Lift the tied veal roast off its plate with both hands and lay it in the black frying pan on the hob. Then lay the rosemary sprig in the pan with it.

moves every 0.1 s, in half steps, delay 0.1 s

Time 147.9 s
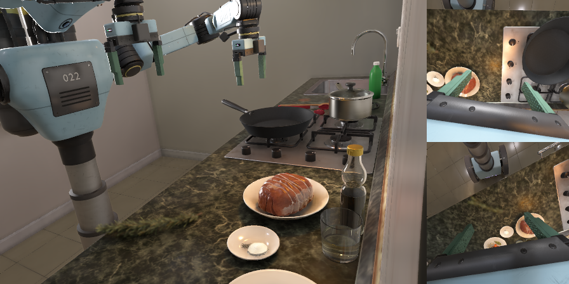C520 R453519442500600500567500574110e393469396 L526538499500600501567499574110e491493565

hold
R502502500502502500500 L500500496500502500500
R508506499504506498500 L501502492500506500500
R514510496508512497500 L504506483498512500500
R521516493512518497500 L507508475498520498500
R529522491515524494500 L508508467498526498500
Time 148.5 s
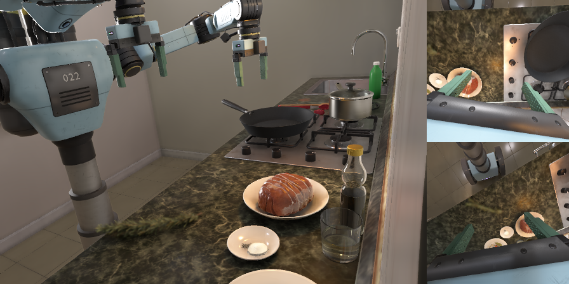C520 R455520441502600504572496570110e394470395 L526539497500600500572500569110e492493563

R535524490517530492500 L507510461496530498500
R537526490519532492500 L509512457496532498500
R537526490521530491500 L509512457496532498500
R537526490521530491500 L509510457496532498500
R539526489521532491500 L509512457496534498500
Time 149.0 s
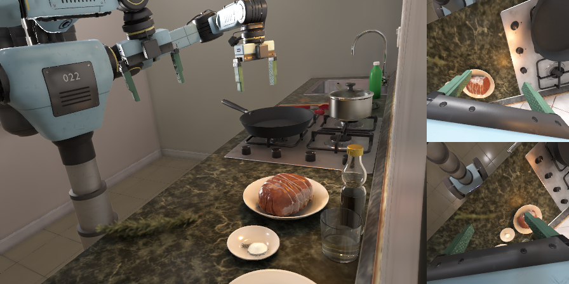C520 R464527439512597520587480546110e394477390 L529542486501600496589501546110e495492556

R539524489519532492500 L509512457496534498500
R537524490519532492500 L509510459496532498500e508494465
R537526490519532492500 L509510457496532498500e508492463
R539526487521532491500 L507510457496532498500
R541524487521532489500 L509512457496532498500
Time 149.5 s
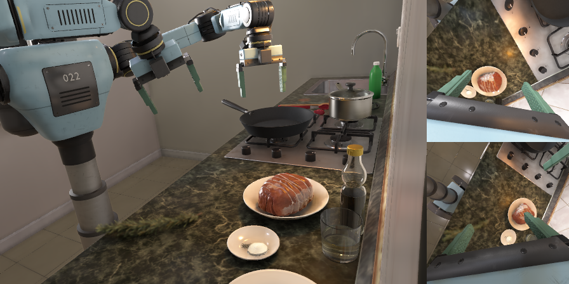C520 R475534436527591532594468513110e393484385 L531545474500600493599501516110e497491546

R539524487519532490500 L509512459496532498500
R539524487519532492500 L509512457496534498500
R539526487519530492500e497518492 L507512457496534498500
R539524485521530491500 L507512457496532498500
R539524485521532491500 L509512457496532498500
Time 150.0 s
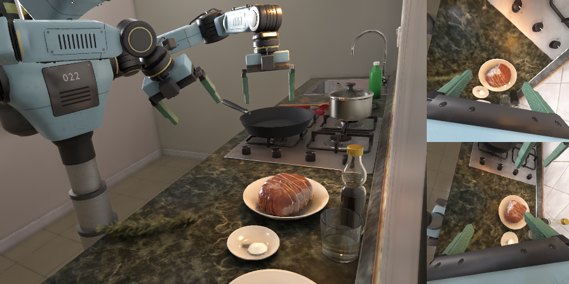C520 R486540432545581538589461479110e393491382 L533548462498599490599500484110e499493536

R539524485519532492500 L509512457496532498500
R540522483519532492500 L509510457496532498500
R539524485521532491500 L509510459496534498500
R539524485521532491500 L507512459496534498500
R538524483519532492500 L507512457496532496500e496504452
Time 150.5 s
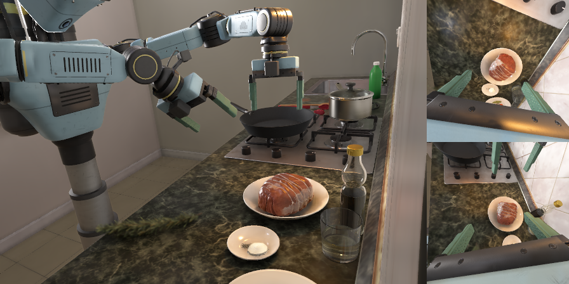C520 R496547428561570537575462446110e393496381 L536551451495599487589499455110e500496523

R538524483519532492500 L507512457496532496500
R538522483519532490500 L509510457496532498500
R538522481519532490500 L509512457496534498500
R536522482519530492500 L509510461496530498500
R530520484517526494500e520508518 L506510467498526498500
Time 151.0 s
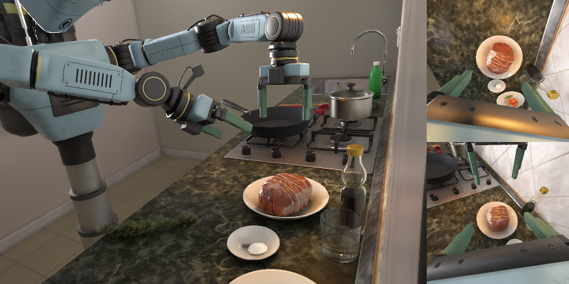C520 R507553423576558528552470420110e397497384 L538555439492599485571495430110e498499509

R523514489514520496500e511526505 L503508475498520498500
R515510492510514497500e504532498 L502506482498514498500
R509504495504508498500e502520498 L503502490500508498500
hold
L500498500500500500500
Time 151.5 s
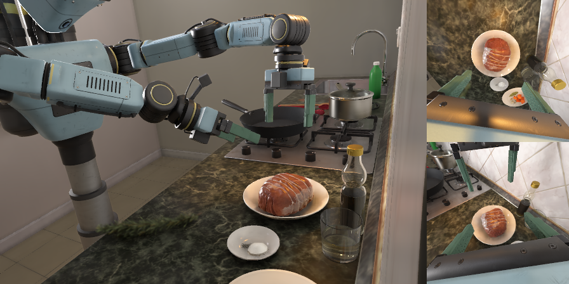C520 R511556421582553522540476412110e400501386 L539556434491599486560494420110e496502500

hold
L500500500
R500504498 L500504500
R500516498e500518498 L500516500e500514500
R500530500e500532500 L500530500e500530500
R500544500e500544500 L502544500e500542500
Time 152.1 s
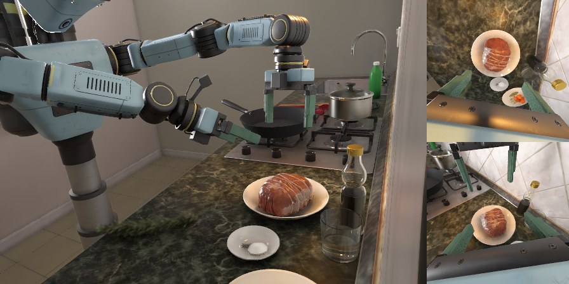C520 R511557421582553522540475412110e400503386 L538557434491599485561494421110e496503499

R500546502e500546500 L502546500e500540500
R500546500e500546500 L500546500e500540502
R500538500e500538500 L498536500e500538502
R500538500e500540500 L500538500e500540502
R500534500e500536500 L500534500e500536500
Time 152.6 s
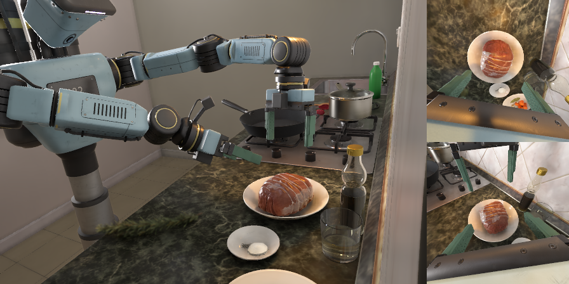C520 R511569421582553522540476412110e400515386 L538569434491599486561494421110e496514500

R500536500e500538500 L500538500e500538500
R500538500e500538500 L500538500e500538500
R500538500e500536500 L500538500e500538500
R500534500e500532500 L500532500e500534500
R500536500e500536500 L500536500e500536500
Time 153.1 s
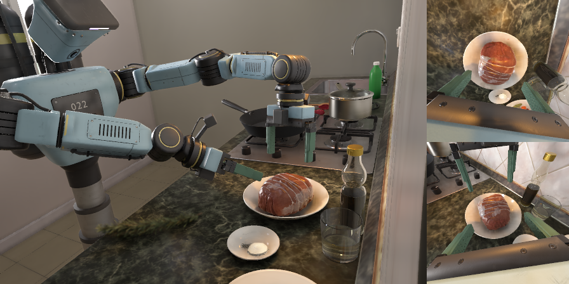C520 R511580421582553522540476412110e400525386 L539579434491599485561494421110e496524500

R500532502e500534500 L500532500e500534500
R500526500e500528500 L500528500e500530500
R500516500e498516500 L500516500e498522498
Re498506500
hold
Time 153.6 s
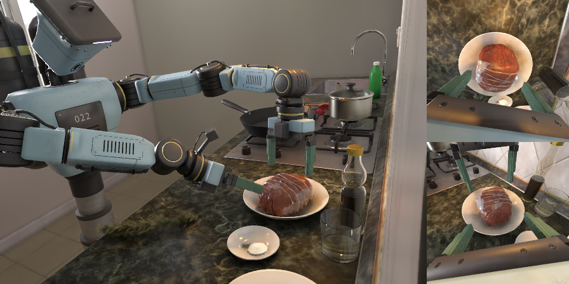C520 R511587421582553522540476412110e400533386 L538587434491599486561494421110e496532499

hold
hold
hold
R506506501500502500500 L500508498
R515512504 L498518498500502500500
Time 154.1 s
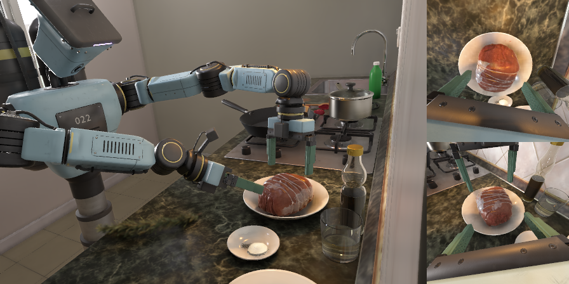C520 R511587421582553522540476412110e400533386 L539587434491599486561494421110e495532499

R527520509500504500500 L496530496500504500500
R537524510 L496540496500504500500
R540528511500504500500 L495544495
R539528509 L495544495500502500500
R535526508e527534537 L495540495
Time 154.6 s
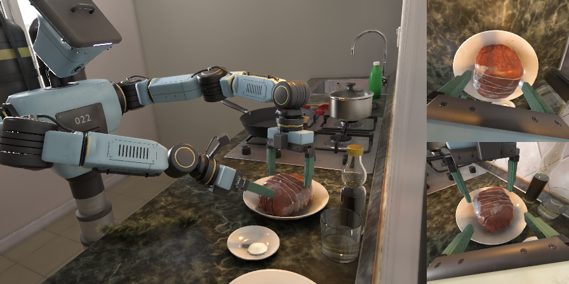C520 R519592423582553520537476410110e406538393 L537595433490599486559494419110e496537499

R533522506 L495538495
R529524505 L497536494
R527522505 L498536496
R521518504 L496536496
R514512500 L498530498
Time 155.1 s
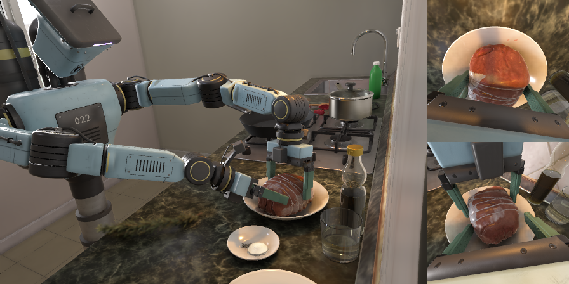C520 R527599426582553520537476410110e411548402 L537603432491598485558493419110e495541498

hold
L498514500
R504502498500502500500
hold
hold
R504502498500502500465 L498508502500500502490
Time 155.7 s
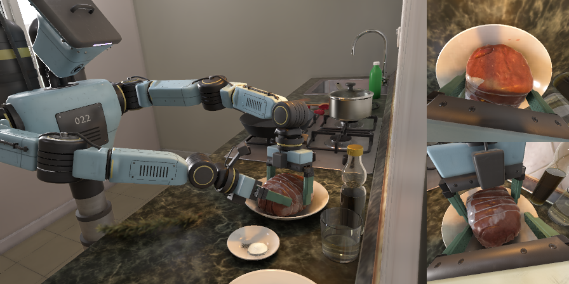C520 R528600426582553520537476410110e412551404 L536606431491598485558493419110e495543497

L498508502500500502490
L498508502502500502490
L498508502502500502490
L498510502502502502490
L498510504502502502490
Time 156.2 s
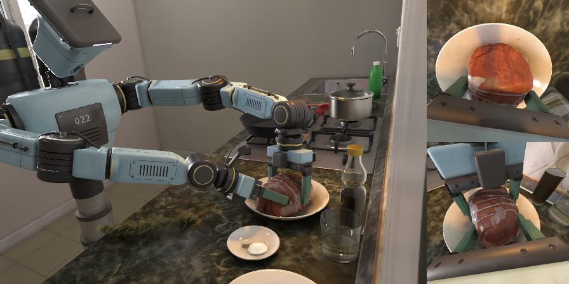C520 R528600426582553520537477410080e412551404 L536606431491598484559492419097e495543498

R504504496498500500493 L496510504504502502490
L498510504504502502490
L498508502502502502490
R504496496 L496502502502500502490
R502482498 L496490504502500502490
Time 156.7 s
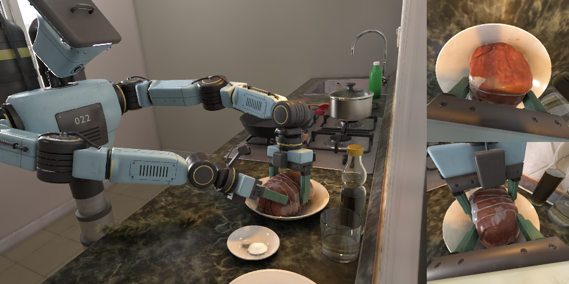C520 R529600426582553520537476410078e412551404 L537605431491598484558492419089e495542497

R502464502500502500506 L495470511502502502490
R501442510 L494448517502502502490e507462521
R495424525 L490428533502502500490
R491414539 L484418548502502500490
R489414558 L482418567500502500490
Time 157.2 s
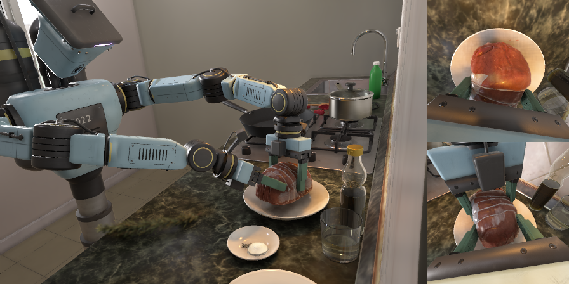C520 R528590429582554520537477410078e412541403 L536596434491598485558493419083e497536503

R486418570 L479422579
R483426579 L476430587
R480432583 L473436592502502502500e501468597
R480442589 L471446598e494474601
R479450595 L472456604e488486606
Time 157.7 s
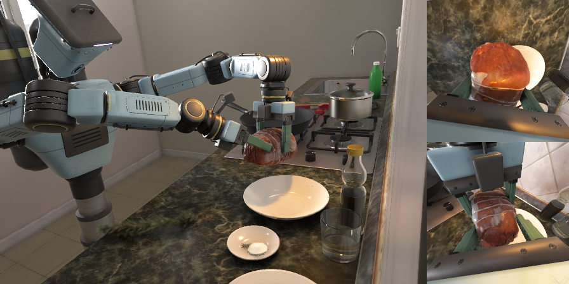C520 R523571449582554520537477410077e412522408 L531578454491598485558493419081e500526529

R479458599 L470464608
R479460599 L470466606
R482466587 L473472594
R484470570e503478544 L477476579
R490476550500502496500e502484534 L481482559502502500490
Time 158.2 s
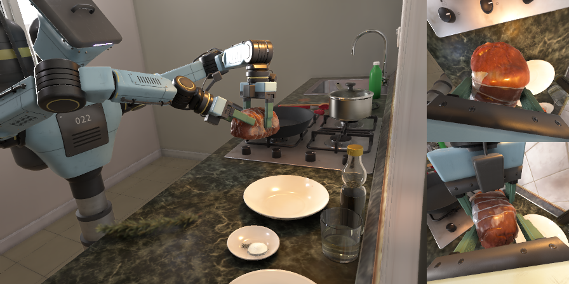C520 R516562476581555520538477410077e414515420 L525568481491598485558493419081e496526555

R496482531e504498518 L487486540
R499488512e502504504 L492492521
hold
hold
hold
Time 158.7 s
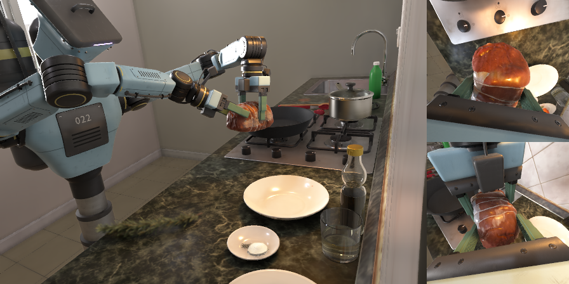C520 R514560485582554520538477410077e415514425 L523566489491598485558493419079e493527562

hold
hold
R498500500500500500500
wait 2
R502494498
R498500500500500500500
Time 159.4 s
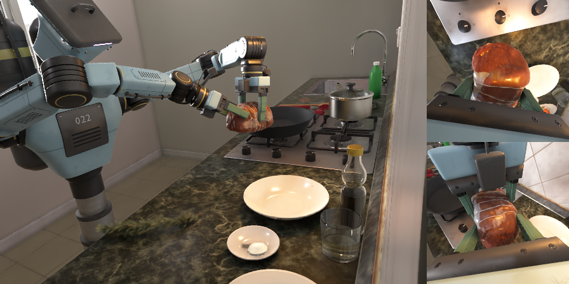C520 R514561485581555520538477410077e415514425 L522566490490598485558494419079e493528562

hold
L496494500
hold
hold
R502496498500500498532
hold
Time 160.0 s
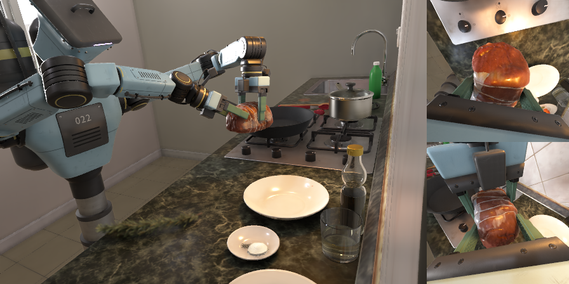C520 R514561485581555521538477410081e415514425 L522566490490598485558494419079e493528563

hold
hold
hold
hold
R494492497500502498500 L503494506
R489480489500502496500 L506494517
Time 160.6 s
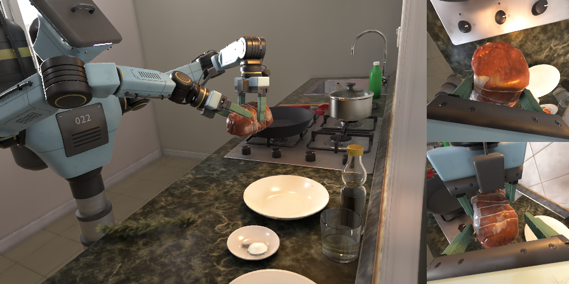C520 R514560485581555520538477410109e415514425 L522566490491599486558494419080e493527563

R476470481 L512496537498502502500
R456470471 L519496556498504502500
R441474457 L525498578498506504500
R429478444e453462429 L533492591496506504500
R429486428e446468422 L536494598498506504500
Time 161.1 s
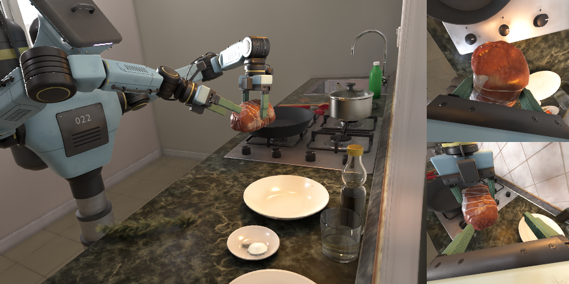C520 R505554479582553520537476410109e409507415 L526567501489598485556494417080e490531569

R431492413e440478414 L536496602498508502500
R433498407e433488413 L536500602498508502500
R433500407e430494418 L536500600498506504500
R432500405e422496421 L536498602498506504500
R434500405e417496429 L536498602498508504500
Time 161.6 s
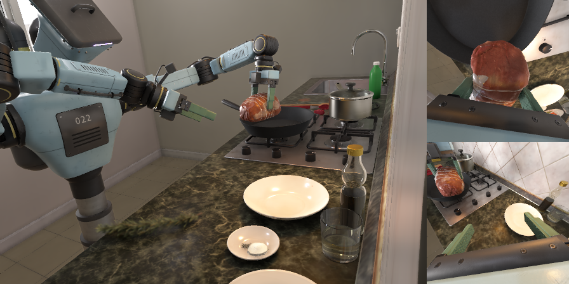C520 R487552456583553520537476410109e393502393 L537567529484597484551494414080e485535577

R434502405e412498436 L536500600498508502500
R432502405e404500441 L536502598498506502500
R433500407e399500449 L533510589498506502500
R435500407e397500460 L527524579500506502500
R435500407e394498468 L524538564
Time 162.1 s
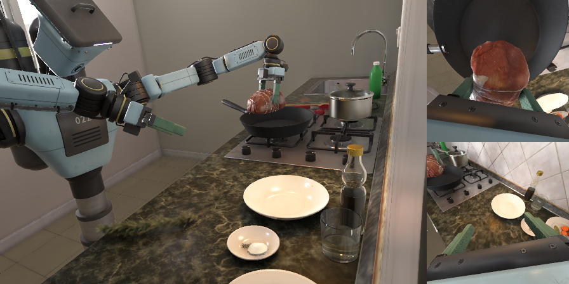C520 R469551431583553520537476410109e368502375 L546569556480596483545493411080e485535577

R435500409e395496480 L519550544500502500500
R435498407 L513558529
R435498407e398514488 L508560517
R435498407e397546480 L503554510
R435502409e403566479 L500542502
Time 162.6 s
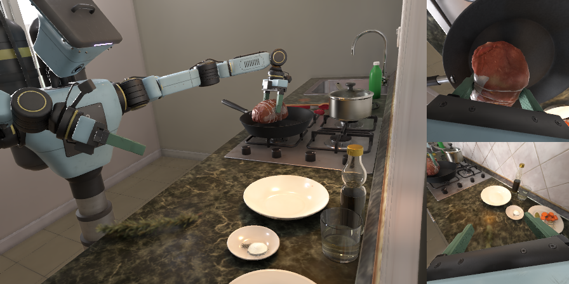C520 R452551406583553520537476410109e338503369 L551585568479596483543494410080e488537574

R433502407 L500528500
R433500407 L500516500
R449500429 L498510500
R478500466 L500508500
hold
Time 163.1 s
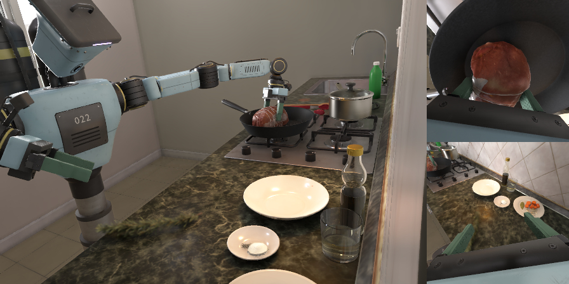C520 R435551382583553520536476410109e315521366 L551592568480596483543493410080e488539575

hold
hold
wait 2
R502500502
hold
hold
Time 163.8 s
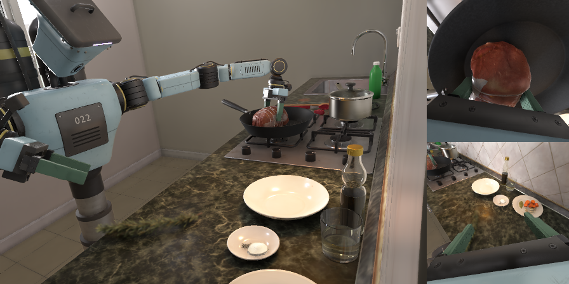C520 R435551382582553519537476410109e315522366 L551592568479596483543493410080e488539575

R502500500
hold
L502496500500500500500
hold
L500500500
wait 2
L500496500
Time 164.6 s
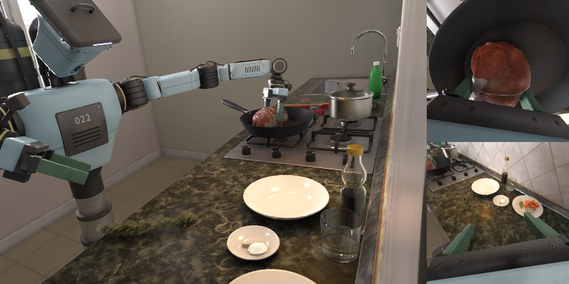C520 R435551382582553519537476410109e315521366 L551592568480596482543493410080e487539575

hold
hold
hold
L500496500
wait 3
R481500472 L500498500500500500530
R462500448 L500500500
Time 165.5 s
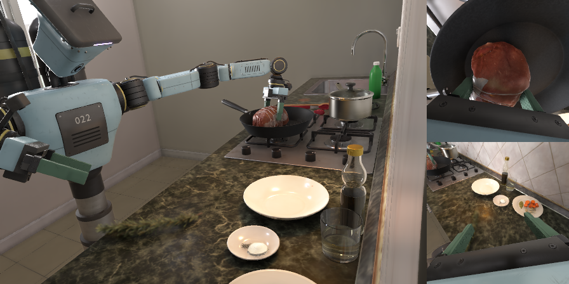C520 R435551381582553519537476410109e315521366 L551591568480596483543493410080e488538575

R464500450 L498496500
R478500466 L500488502502500502500
R490500485 L507468507
L509446505
L503428494500502500500
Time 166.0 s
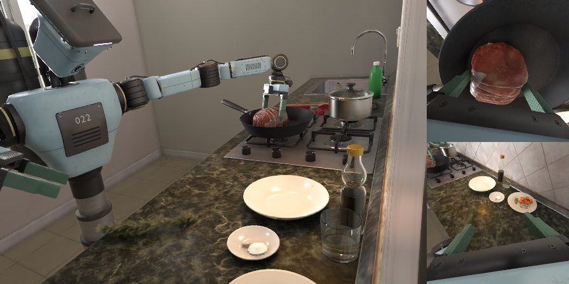C520 R428551372582553519537476410109e308527368 L552588569479596483543494410110e489537573

L494422483502504498460
L480434464504504498460
R500500500 L463450446504504498460
L451472427502504496473
L442490416502504496500
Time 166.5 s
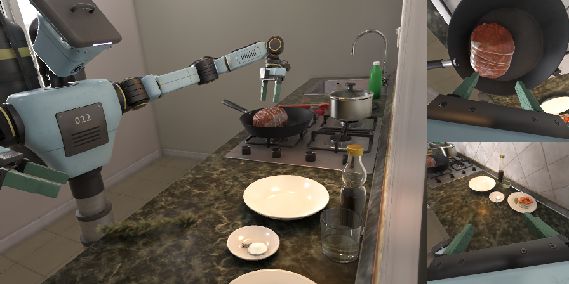C520 R428551372582553519537476410109e308527368 L547569559481597486540494409073e486534576

L437500411502504498500
L435506409502504500500
L435508407500504500500
L435508407500504498500
L435508407500504498500
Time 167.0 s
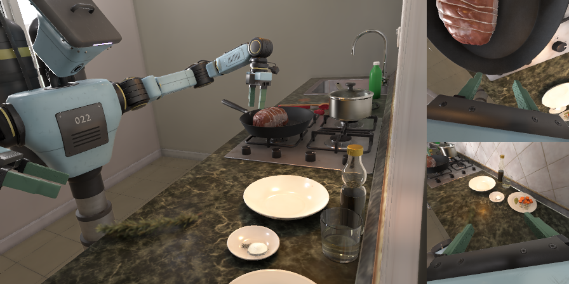C520 R428551372582553519537476410109e308527368 L530570535484598489536495407067e481538583

L435508407500504498500
L434508405502504500500
L434508405502504500500
L435508407502504498500e522478467
L435506409e526474461
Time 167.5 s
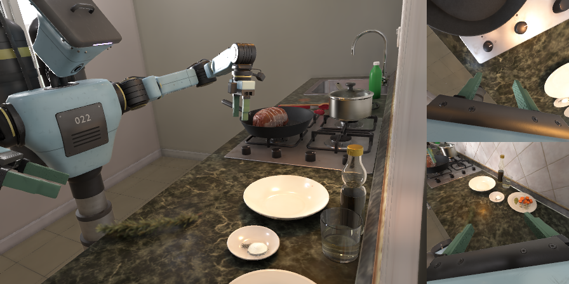C520 R428551372582553519537476410109e308527368 L513572510487599491533496406067e484537579

L437506409500502498500e529472452
L437508407502504498500e532470444
L434506405502504498500
L435506409502504498500
L435506409500504498500
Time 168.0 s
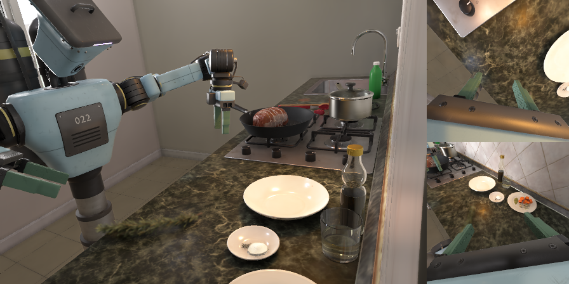C520 R428551372582553519537476410109e308527368 L495573486490599493530497405067e492529565

L437506409500504498500
L437506409502504498500e521468401
L437508407502504498500e514466394
L437506409502504496500e505470393
L437506409e499478391
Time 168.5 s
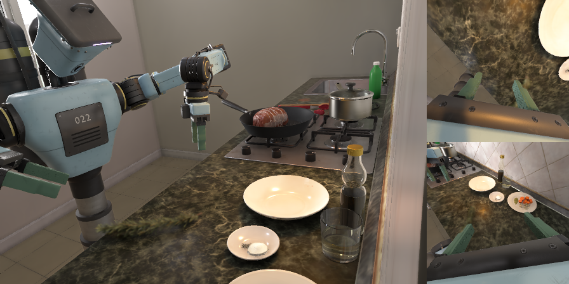C520 R428551372582553519537476410109e308527368 L478575461492600495526498403067e498521540

L437506409500504498500e491482388
L437508409502504496500e483484387
L439514411502504496500e475490388
L439520412502504496500e467498389
L442530414502506496500e464506398
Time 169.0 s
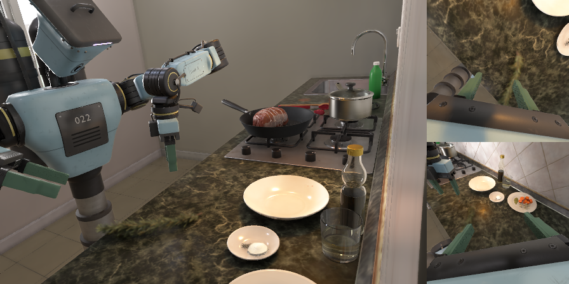C520 R428551372582553519537476410109e308527368 L461578436495600498522499403067e495516509

L444536416502506496500e456512396
L451538425502506496500e457516412
L459534438502504496500e462520430
L471526457e470514451
L483516472500502498500
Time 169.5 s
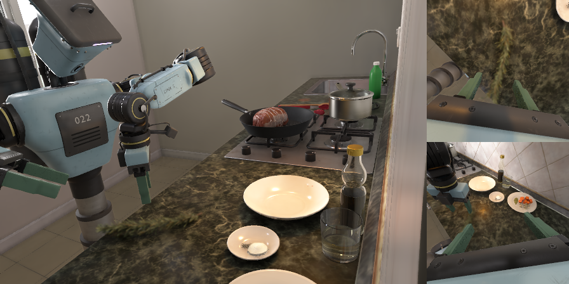C520 R428551372582553519537476410109e308527368 L447587417499600500518500402067e484519483

L492508487
hold
L500500500
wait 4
R498500498
hold
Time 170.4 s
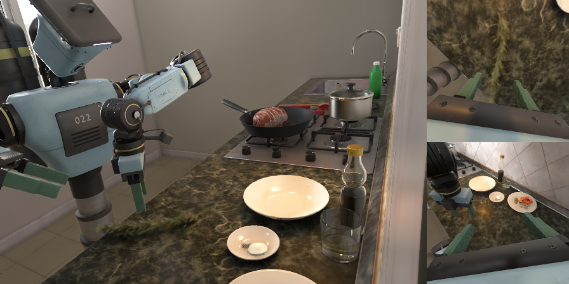C520 R428551372582553519537476410109e308527368 L446588414500600500517500401067e481520479

hold
hold
L500510500500500500497
L500522502
L500538504500500500497
